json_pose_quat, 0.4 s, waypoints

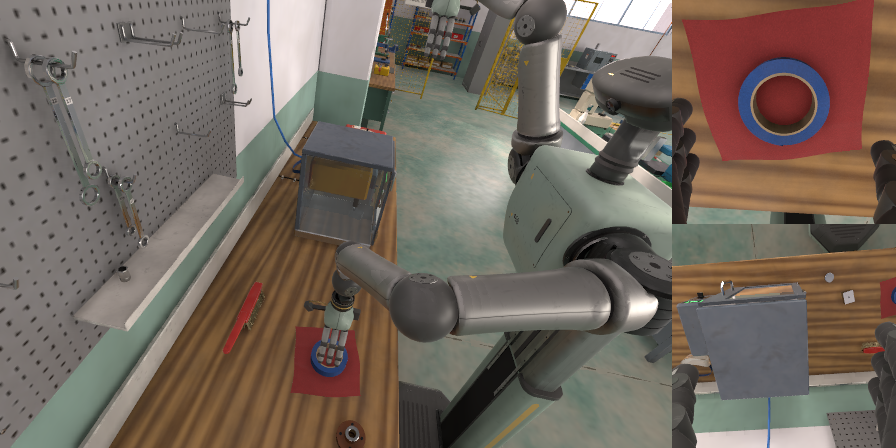R 395 -503 808, 0 0 -100, 0 100 0, 126, tips 0 -75 145, 23 74 147, 0 74 147, -23 74 147. L 514 100 122, 0 1 -100, 0 -100 -1, 126, tips 0 76 145, 23 -74 147, 0 -74 146, -23 -74 147. Camera 549 658 935, 3 -80 -60, -98 -14 15
{"right": {"position": [0.395, -0.503, 0.808], "rotation": [0.001, 0.000, -1.000, -0.001], "gripper": 0.126, "thumb": [0.000, -0.075, 0.145], "index": [0.023, 0.074, 0.147], "middle": [0.000, 0.074, 0.147], "ring": [-0.023, 0.074, 0.147]}, "left": {"position": [0.514, 0.100, 0.122], "rotation": [0.004, -1.000, 0.002, -0.001], "gripper": 0.126, "thumb": [0.000, 0.076, 0.145], "index": [0.023, -0.074, 0.147], "middle": [0.000, -0.074, 0.146], "ring": [-0.023, -0.074, 0.147]}}

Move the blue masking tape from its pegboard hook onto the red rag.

{"left": {"position": [0.514, 0.101, 0.146], "rotation": [0.004, -1.000, 0.006, 0.001], "ring": [-0.023, -0.073, 0.147]}}
